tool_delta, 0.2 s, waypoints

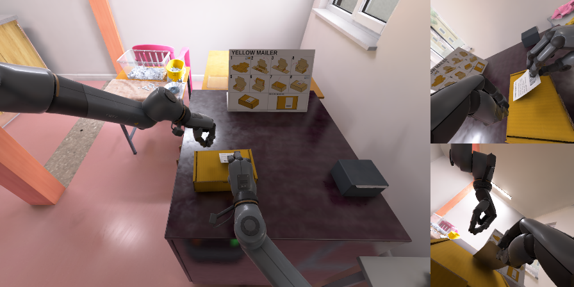R 56 490 388, -4 55 84, -2 -84 55, 0, tips 17 43 123, 24 54 124, 6 54 124, -13 42 57. L -32 483 469, 7 100 -3, -87 5 -50, 0, tips 17 -42 123, 24 -53 125, 6 -50 124, -13 -41 61. Base. Head 0 46. Camera 1476, 0 72 70, 100 0 0

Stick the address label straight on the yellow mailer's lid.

R500500500500500500500t502516494i499489495m500492496r500499501 L500500500t501496499i500501499m500500499r500500500
